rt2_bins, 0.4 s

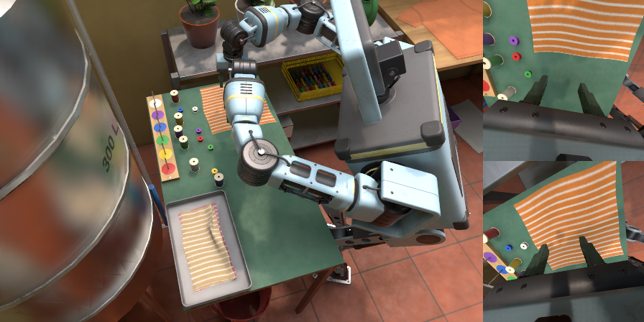R 602 -205 104, 7 2 -100, -93 -35 -8, 60. L 531 -41 105, 7 3 -100, -94 -34 -8, 60. Base. Camera 342 715 983, 13 -55 -82, -97 -23 0

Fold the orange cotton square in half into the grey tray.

0 142 86 108 124 137 146 117 128 80 107 124 138 147 117 128 128 128
